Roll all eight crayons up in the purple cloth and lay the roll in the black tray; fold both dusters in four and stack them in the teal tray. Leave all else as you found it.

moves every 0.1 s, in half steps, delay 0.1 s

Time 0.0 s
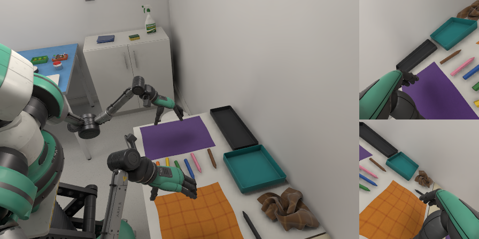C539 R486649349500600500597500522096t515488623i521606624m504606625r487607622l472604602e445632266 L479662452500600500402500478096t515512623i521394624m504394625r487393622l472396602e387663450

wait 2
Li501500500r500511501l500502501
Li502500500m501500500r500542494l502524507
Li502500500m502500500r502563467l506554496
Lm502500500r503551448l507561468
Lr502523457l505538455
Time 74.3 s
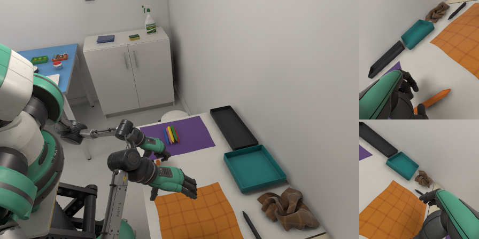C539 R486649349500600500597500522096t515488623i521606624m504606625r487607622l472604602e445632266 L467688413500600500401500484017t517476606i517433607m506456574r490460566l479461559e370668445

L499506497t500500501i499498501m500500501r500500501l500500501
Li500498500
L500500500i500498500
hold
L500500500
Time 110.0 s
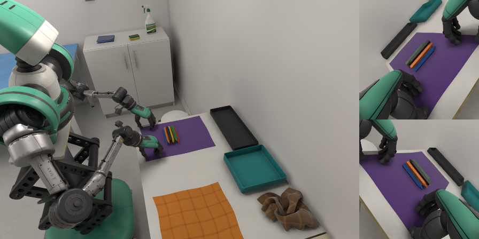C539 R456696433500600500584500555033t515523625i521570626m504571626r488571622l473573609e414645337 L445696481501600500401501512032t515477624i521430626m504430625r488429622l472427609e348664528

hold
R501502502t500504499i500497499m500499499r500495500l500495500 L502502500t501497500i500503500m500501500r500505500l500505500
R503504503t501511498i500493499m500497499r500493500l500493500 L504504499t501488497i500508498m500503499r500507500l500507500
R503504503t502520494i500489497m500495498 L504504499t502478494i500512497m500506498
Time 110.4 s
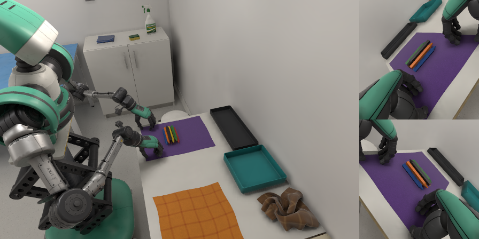C539 R456696434500600500584500555030t515525624i521568625m504570625r488569622l473571609e414645337 L445696481501600499401501512030t515475624i521431626m504430625r488432622l472429609e349664528

R503502503t502526491i499486496m500493498l500497500 L504502499t503474491i499514496m500508498l500504500
R503502503t502520492i499488496m500493498r500497500l500497500 L504500501i499511497r500502500
R503500503t501511496m500494499r500497500l500497500 L506500501t501490496i500508498m500505499r500503500l500503500
R504498501t501509497i500492498r500496500l500497500 L506498499t501491497i500509498m500504500r500504500l500504500
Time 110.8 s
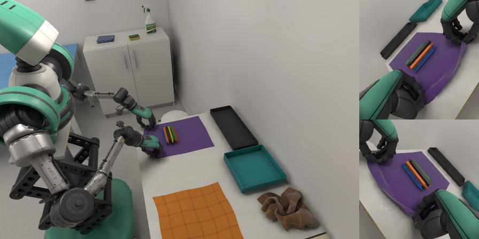C539 R457697434500600500584500555001t516545618i520558623m504563623r488564622l472566609e415646338 L446697481500600499401500512000t517455618i520441623m504438623r488436622l472434609e349664527

R506498501t501509497i500491498m500497500l500497500 L504500499t501490497r500504500
R505500503t501510496i500489497m500497500r500497500l500497500 L504500499t501489496i499511497m500504500r500504500l501504500
R505500503t501511496m500496500r500497500l500496500 L504500499t501488495i499512496m500504499r500504500l501504500
R503500503t501512495i499488496r500497500 L504502499t501487495i499513496m500504499l500504500
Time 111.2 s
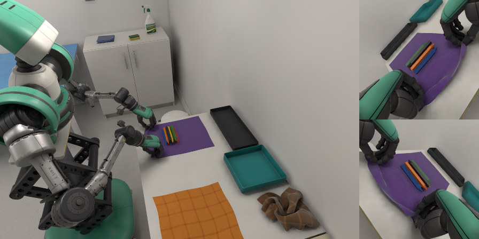C539 R458696435500600500584500555000t516546619i521558624m504558623r488559622l472561609e415646338 L447696480501600500401501512000t516454620i521442624m504442623r488442622l472439609e350664527

R503500503i499487496m500496499r500497500l500497500 L504502499i500513495m501503499r500503500
Rt502513495 L504502499t502486494i500514495m501503500l500502500
R503502503t502513494i500486495m500496499r500498500l500498500 Li499515494r500503500l500502500
Rt502514494i500486495m500496499r500498500l500498500 L502502500t501486493m500503499
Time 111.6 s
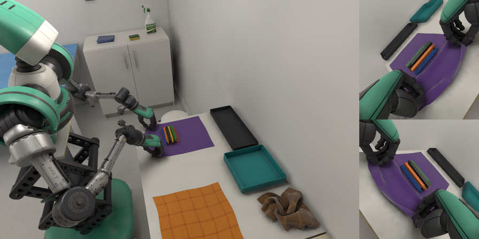C539 R459696435500600500584500555000t516546620i521559625m504557623r488556622l472558609e415646339 L448696480501600500401501512000t517453620i522441625m505445623r488445622l472443609e351664526

Ri499485495m500495499r500498500 Lt501485493i499516495m500504499l500502500
R500502500t502514494l500498500 Li500516494
Rt502515493i498484494r500498500 Lr500501500
Rm501496498 Lt502483492i498516494m500504498r500502500l500502500
Ri499483494l500499500
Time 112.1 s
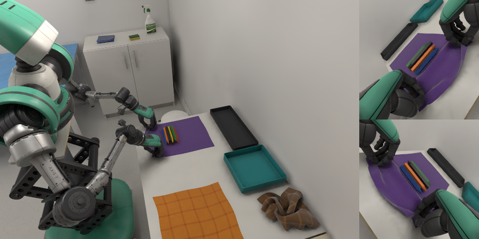C539 R459696436500600500584500555000t516547620i521559625m504555624r488554622l472555609e416646339 L448696481501600500401501511000t516453621i523443625m504445624r488447622l472445609e351664526

Lm500505498
Rt503516493m500495498r500499500 Li498516493
Li498517493r500501500
Ri500483493l501499500 Lt503483492m501505498
Rt503517492i500482493m501494498r500499500
hold
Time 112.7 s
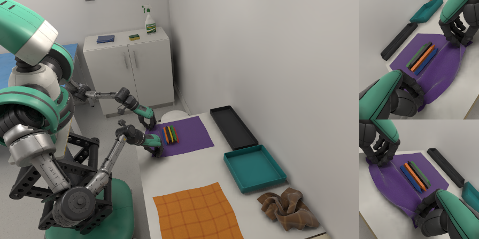C539 R459696436500600500584500555000t515547621i520559626m504555624r488552622l472554609e416646339 L448696480501600499401501512000t515453621i521443626m504446624r488449622l472447609e351664526

Rl500499500 Ll500501500
Lm501506498
Rt502517492m500494497r500499500
hold
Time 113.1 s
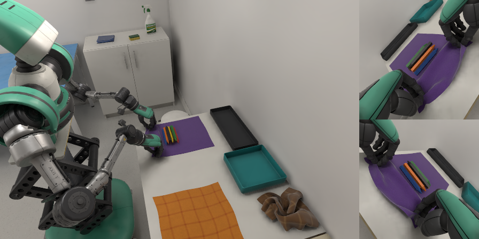C539 R459696435500600500584499555000t516547621i522558626m505555625r488551622l472553609e416646339 L448696480501600499401501512000t515452621i521442626m504445624r488450622l472448609e351664526

Ri498482493 Lt503483492i499518493
hold
Lr500501500
Li499519493m500507497l501501500
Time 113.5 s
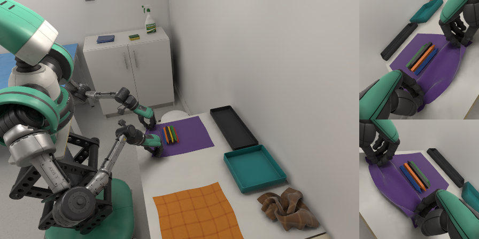C539 R459696435500600500584499555000t516547621i521558626m504554625r488550622l472553609e416646339 L448696480501600499401501512000t515452621i520442626m504446625r488450622l472448609e351664526

Lt504482491
Li500519492r500501500
R500498498 L502498500i500520492l500501500
R502490499 L502492500
R506484501 L504484501i498519492m501507496
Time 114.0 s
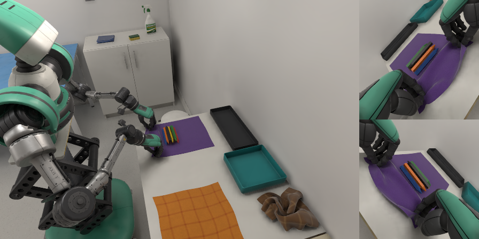C539 R459696435500600500584500555000t516547621i521558626m504554625r488550622l472553609e416646339 L448696480501600500401501512000t515452621i522443626m503446625r488451622l473449609e352664526

R506480501l500499500 L505480503r500501500
R506478499 L507478506t504481491
R511476498 L509476506
R514476501 L513474505
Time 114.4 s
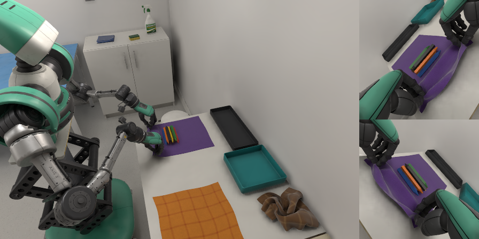C539 R460692435500600500584500555000t516547621i521558626m504554625r488550622l472552609e417645339 L450692481501600500401501512000t515452621i522443626m503446625r488452622l472450609e354664527

R518476502 L515476506
R520478503500500502500 L517478506501500504500
R518480502497500505500 L519480507501500506500
R520482503496500507500 L519482507500500508500
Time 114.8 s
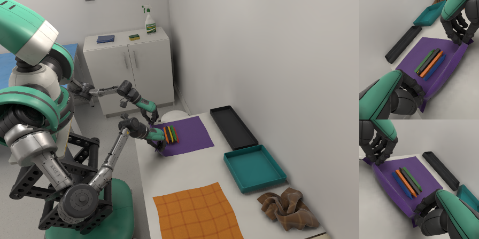C539 R464687436500600500584500555000t516547621i521558626m504554625r488550622l472552609e419644340 L453687482499600500401499512000t515452621i522443627m503445625r488452622l472450609e358664527

R522484503494500507500 L519482505500500508500
R521484505495500505500 L521484505501500506500
R521486505497500505500 L521486505501502506500
R521488505496500507500 L523488506502500509500
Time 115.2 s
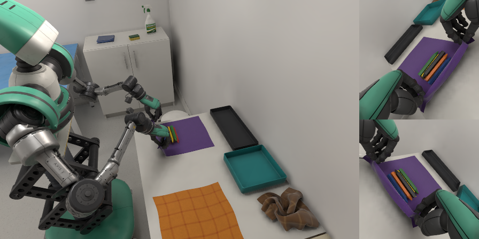C539 R468683436495600496584506555000t516547621i521559626m504554625r488550622l472552609e423643344 L457683484494600500401494512000t515452621i522443626m503445625r488452622l472450609e366663526

R525490506494500509500e524490522 L525490506502500511500
R527490506494500509500 L525492506502500511500
R527492506494500509500 L525494506502500511500
R527494506494500509500 L527496506502500511500
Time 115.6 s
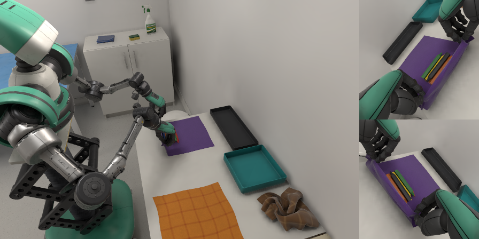C539 R473681438488599493583514554000t516547621i521558626m504554625r488550622l472552609e428641349 L462681485486599501402486512000t514451621i522443626m503445625r488452622l472450609e375661524

R527496506494500507500 L527496506502500511500
R527500506494500509500 L527500506502500511500
R527502506493500511500 L526502504501500513500
R527504506491500510500 L528504504501500513500
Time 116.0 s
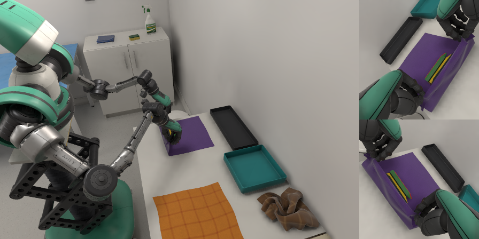C539 R479680439481598488582522554000t516547621i521558626m504554625r488550622l472552609e432640355 L468680486478598502403478512000t514451621i522443626m503445625r488452622l472450609e383659522

R525506508491500510500 L525506506501500513500
R515504506 L516504504m501507497
hold
L500498500500500500500
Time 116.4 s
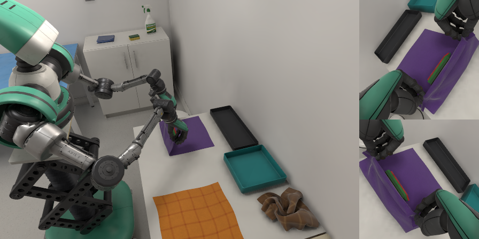C539 R484681440474595483579531552000t516547621i521558626m504554625r488550622l472552609e436639362 L473681487469595503405469511000t514451621i522443626m504449624r488452622l472450609e390656519

hold
Li498519492l500501500
hold
hold
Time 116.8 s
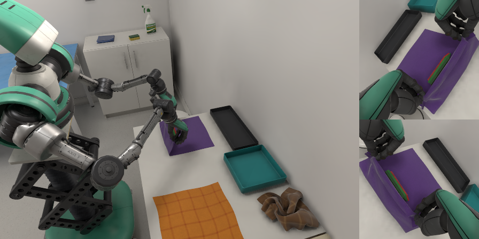C539 R484681440475595483580530552000t516547621i521558626m504554625r488550622l472552609e436639362 L473681487469595503406469511000t514450621i522443626m504449624r488452622l472450609e390655519

hold
R512506503496500507500 L510506502503500507500
R523512506490500514500 L521514505503500515500
R529516509488500516500 L530516505502500519500
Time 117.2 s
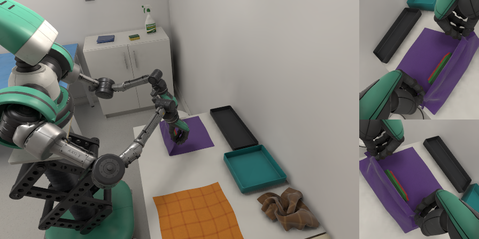C539 R484682440473595482579533552000t516547621i521558626m504554625r488550622l472552609e436639363 L473682487468595504406467511000t514450621i523444626m504449624r488452622l472451609e392655518

R527516506490500514500 L528516504502500519500
R521514505491500512500 L522516503503502515500
R518512504491500510500 L518514502501502513500t504483491e531474491
R515514506493500511500 L516514502501500513500e530470495
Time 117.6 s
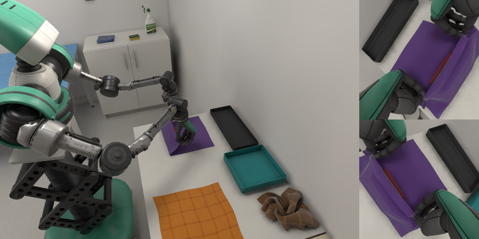C539 R490685441462589475575546549000t516547621i521558626m504554625r488550622l472552609e440637374 L479685489455589505412454511000t514450621i523444626m504449624r488452622l472451609e400649514

R515514506493500511500 L514514503501500513500e527472492
R514514503494500507500 L512514503502500509500
R510512502495500505500 L510512502503500507500
R508512500495500505500 L508510500501500506500
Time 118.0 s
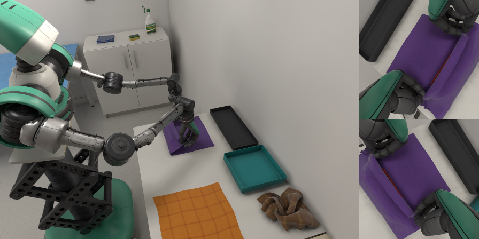C539 R493689442454584471570554546000t516547621i521558626m504554625r488550622l472552609e442634382 L482689489446584506417446510000t514450621i523444626m504449624r488452622l472451609e406644512

R506508501497500503500 L506510501501500506500
R504506501
hold
hold
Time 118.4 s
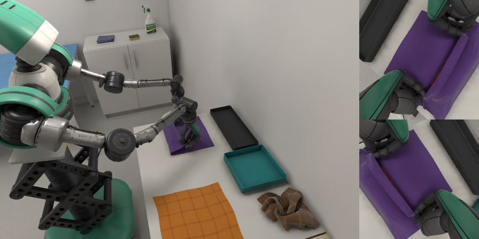C539 R494690443452582469569557545000t516547621i521558626m504554625r488550622l472552609e442633386 L483690490443582506419443510000t514450621i523444626m504449624r488452622l472451609e409641509

hold
L500500500
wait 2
R502500500t501510495i499486494m500497498r500503500l500503500 L502500500t503491495i497513494m501501499r500497500l499496500
R504500501t500496501i499496498m500503500r500508500l500506500 L504502501t501506501i498503498m500494501r500492500l501494500
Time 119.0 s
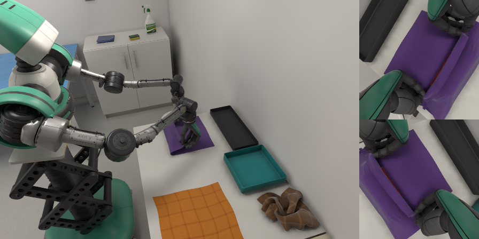C539 R494690443452582469569557545000t516547621i521558626m504554625r488550622l472552609e442633386 L483690490443582506419443510000t514450621i523444626m504449624r488452622l472451609e409641509

R504500501t499486503i500502499m500506500r500511500l500510500 L506502501t501516503i499496499m500490501r500491499l500488500
R504502501t499487504i500501500m500504501r500506500l500507500 L506502501t501514504i499500499m500495501r500493500l500494500
R506502501500500498500t499483503i500508500m500508501r500508500l499509500 L504502501501500496500t501518504i499494500m500493501r500491500l499491500
R506502501503500497500t500489501i500509500m500508501r500508500l500509500 L504502501499500494500t500513501i500491500m500491500r500489500l500490500
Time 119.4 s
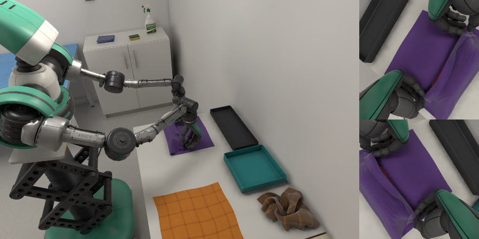C539 R495691443452582469569557545007t515537623i521559625m504559625r488560622l472561609e442633387 L484691490443582506419443510005t515462623i521442625m504441625r488443621l472441609e410640508

R503502503503500495500i500507500m500507500 L503502503499500494500t500508500m500492500r500491500
R504502501504500493500t500501500i500501500m500501500r500501500l501501500 L505500503499500494500t500499499i500499500m500499500r500499500l501499500
R506502499506500493500t500498500i500503500m500503500r500503500l500503500 L507500504498500491500t500502500i500497500m500497500r500497500l500497500
R508500500506500493500l500503500 L507500504498500489500t500503500i500497500m500497500r500497500l500496500
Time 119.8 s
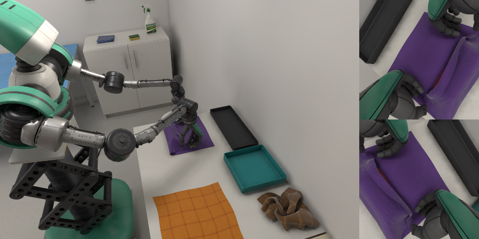C539 R496692443456585471571553546025t515527625i521567625m504567625r488567622l472569609e442634386 L485691490447585506416447510024t515473624i521434625m504434625r488433621l472432609e409642509

R508500500506500491500t500497500 L508502502498500489500i500496500
R510500500507500489500 L507502504498500489500
R509500498506500491500 L507500504498500489500
R508496500506500491500 L507496506498500489500
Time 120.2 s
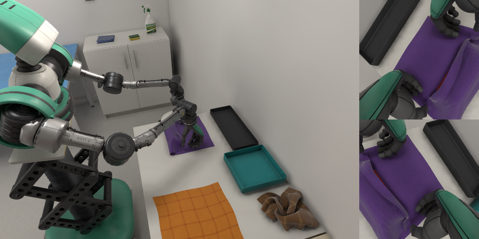C539 R499692443461589475574546548029t515525625i521570625m504569626r488570622l472571609e441635382 L487692491454589505412454511029t515475624i521431625m504431625r488431621l472428609e406644511

R511492498507500489500 L509492506499500487500
R511490498509500488500 L506490508499498485500
R507488496509500488500 L506486510498498483500
R506484493510500486500 L504482509498500483500
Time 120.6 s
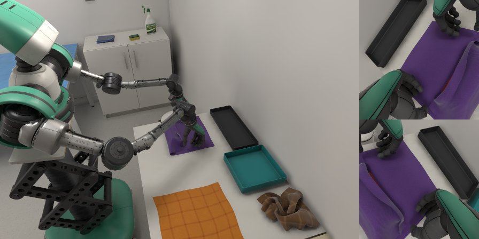C539 R501691443469593480578537551030t515525625i521570625m504569626r488570622l472571609e441636378 L490691492462593504408462511030t515475624i521431625m504431625r488431621l472428609e404646514

R506478493510500486500 L500478508498500483500
R502474492510500486500e495498460 L498474508498500483500
R500472490510500486500 L495472511498500483500
R498472489510500486500 L496472509498500483500
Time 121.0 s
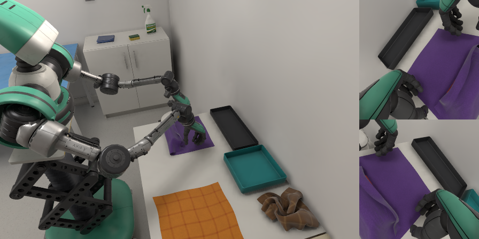C539 R503687442479597486581525553030t515525625i521570625m504569626r488570622l472571609e439637370 L490686494475597503404475511030t515475624i521431625m504431625r488431621l472428609e399649518

R497484493506500491500 L497484505498500489500
hold
L500500500
hold
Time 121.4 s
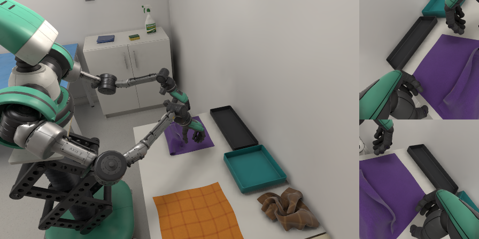C539 R503683441486599491583517554030t515525625i521570625m504569626r488570622l472571609e438637365 L490683495483599502402483512030t515475624i521431625m504431625r488431621l472428609e395650521

R497498503 L501498504
R485496513500496500500 L502494527501500496500
R472496524500494500500 L502490554500500492500
R466498531500492500500 L501488566498500491500
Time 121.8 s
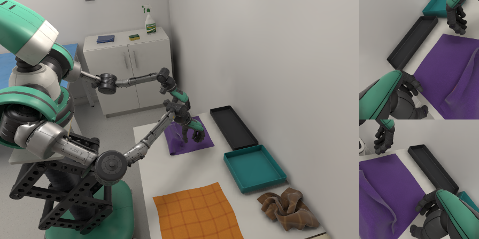C539 R502683442486599491582517555030t515525625i521570625m504569626r488570622l472571609e438637365 L491682498484599502402484512030t515475624i521431625m504431625r488431621l472428609e395650522

R466498531500492500500 L502488568498500491500
R468498530500492500500 L502488568500500492500
R471502526500494500500 L503488566500500490500
R478508526500496500500 L503488566498500489500
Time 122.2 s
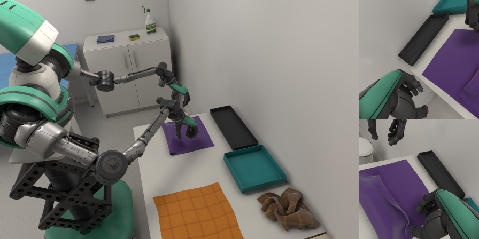C539 R495682448487599490579517560030t515525625i521570625m504569626r488570622l472571609e437639367 L491680512491600501401491512030t515475624i521431625m504431625r488431621l472428609e391649528

R483512527 L503490566498500491500
R490514524 L505490567500500492500
R493516519 L504488561500500492500
R496516516 L501492537
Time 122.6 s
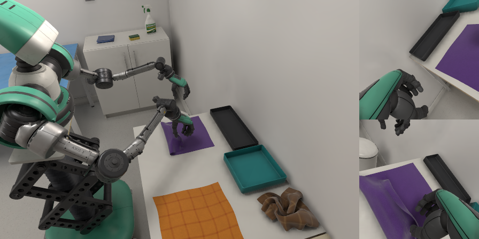C539 R491685454487599490578517561030t515525625i521570625m504569626r488570622l472571609e437640370 L493678527498600500401498512030t515475624i521431625m504431625r488431621l472428609e387647533

R502514511 L499496512
R507510506
R509508504
R511508505
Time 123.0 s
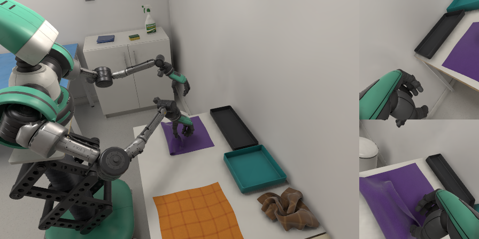C539 R491688457486599490577517561030t515525625i521570625m504569626r488570622l472571609e437641373 L493677532500600500401500512030t515475624i521431625m504431625r488431621l472428609e387646534

R511508507
R513506507
R515504508
R513504507
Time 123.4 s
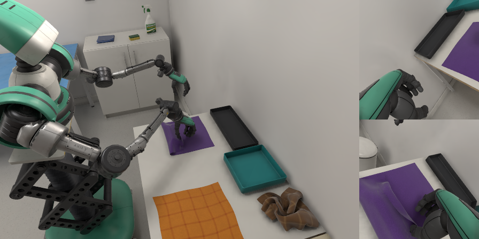C539 R494690458486599490577517561030t515525625i521570625m504569626r488570622l472571609e437641376 L493677532500600500401500512030t515475624i521431625m504431625r488431621l472428609e387646534

R510504511
R505502515
R499500520
R494498523
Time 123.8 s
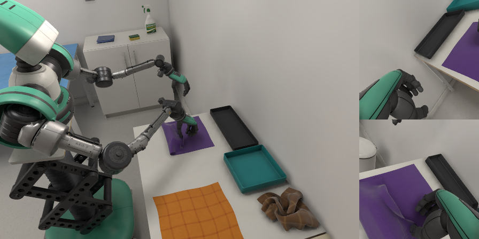C539 R496691460486599490577517561030t515525625i521570625m504569626r488570622l472571609e438641379 L493677532500600500401500512030t515475624i521431625m504431625r488431621l472428609e387646534

R492498525
R492498525
R490498526
R492498525
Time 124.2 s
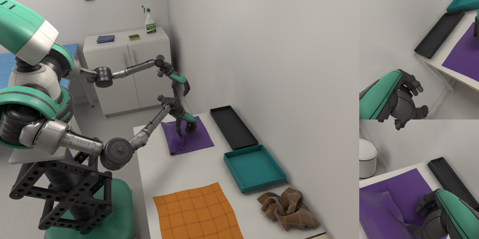C539 R495691466487599490577517561030t515525625i521570625m504569626r488570622l472571609e438641383 L493677532500600500401500512030t515475624i521431625m504431625r488431621l472428609e387646534

R492498525
R493498523
R494498525
R494498525
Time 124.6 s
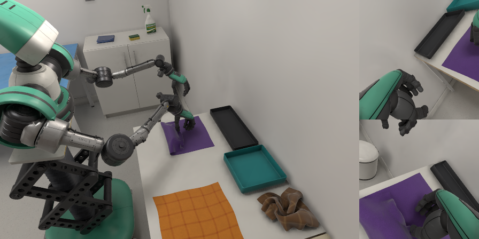C539 R493690471486599490577517561030t515525625i521570625m504569626r488570622l472571609e438640388 L493677532500600500401500512030t515475624i521431625m504431625r488431621l472428609e387646534

R492498525
R493498523
R494498523e502490519
R497500514e504492511
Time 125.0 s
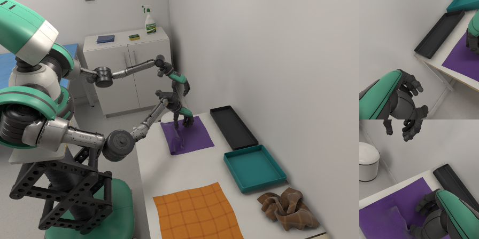C539 R491690477486599490577517561030t515525625i521570625m504569626r488570622l472571609e438640393 L493677532500600500401500512030t515475624i521431625m504431625r488431621l472428609e387646534

hold
hold
hold
hold
hold
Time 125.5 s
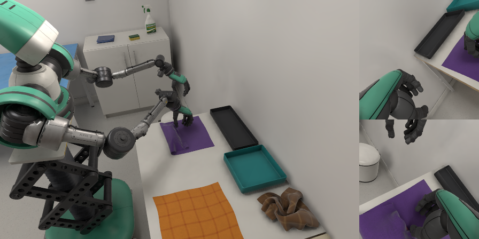C539 R491690479487599490578517561030t515525625i521570625m504569626r488570622l472571609e438639394 L493677532500600500401500512030t515475624i521431625m504431625r488431621l472428609e387646534

R500488500492500508500
R500478500485500519500
R498476501483500521500
R494482501483500519500t500504500i500497500m500497500r500497500l500497500 L500500500
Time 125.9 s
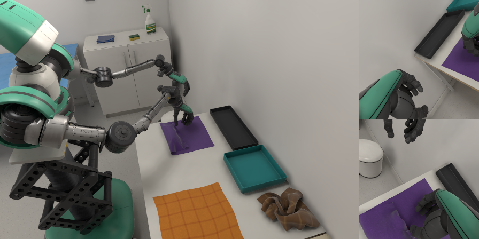C539 R491687478478596483575528559030t515525625i521570625m504569626r488570622l472571609e439635398 L493677532500600500401500512030t515475624i521431625m504431625r488431621l472428609e387646534

R490486500491500512500t501505499i500498499m500498499r500494500l500494500
R484492496497500505500t501514497i500494499m500496499r500497500l500497500
R481498493t500502500i500499500m500499500
R481500493t500508498i500496499m500498499
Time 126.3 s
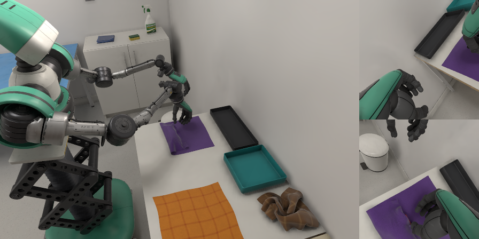C539 R488685478470593477573537557017t516534623i521565625m504566625r488565622l472567609e439632403 L493677532500600500401500512030t515475624i521431625m504431625r488431621l472428609e387646534

R483502494t499494502i500501501m500500501
R484504496t500495501i500500501
R488508497m500500501
R493510496
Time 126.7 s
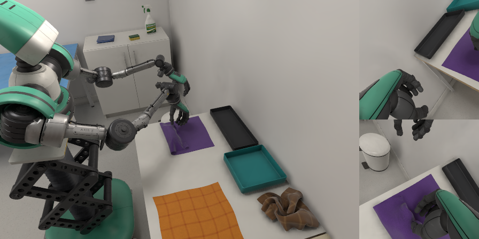C539 R484686477471593477573537557021t515530624i521565626m504566626r488566622l472568609e439634400 L493677532500600500401500512030t515475624i521431625m504431625r488431621l472428609e387646534

R496510499t500499500
R500510500
R500510500
R500510500
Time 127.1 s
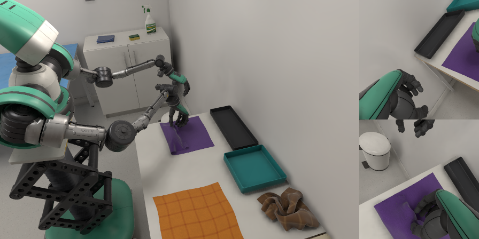C539 R484688477470593477573537557022t515528624i521565626m504565626r488566622l472568609e439635400 L493677532500600500401500512030t515475624i521431625m504431625r488431621l472428609e387646534

hold
R498502500
hold
hold
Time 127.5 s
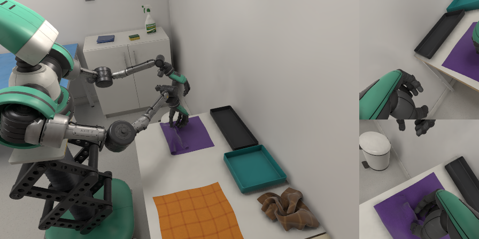C539 R484689477470593477573537557022t515528624i521565626m504565626r488566622l472568609e438636400 L493677532500600500401500512030t515475624i521431625m504431625r488431621l472428609e387646534

hold
R501502502t500503500i500497500m500496500r500497500l500497500
R503504503t500506499i500496499m500498499r500493500l500493500
R503502503t501517495i499491497m500495498r500493500
R503502503t503526490i499486495m500493497r500494500l501495500
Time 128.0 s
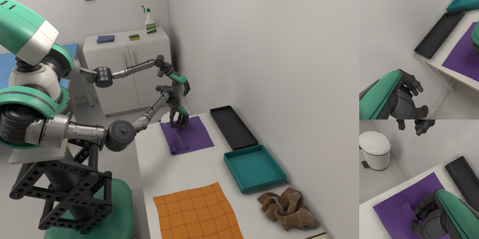C539 R484690477470593477573538557017t515531624i521563625m504563625r488563622l472565609e438636400 L493677532500600500401500512030t515475624i521431625m504431625r488431621l472428609e387646534

Rt503523491i499488496m500493498
Ri500491497l500498500
Ri500489496m500497499r500498500l500498500
R500500500t502512494i500488496m500497499r500498500l500497500
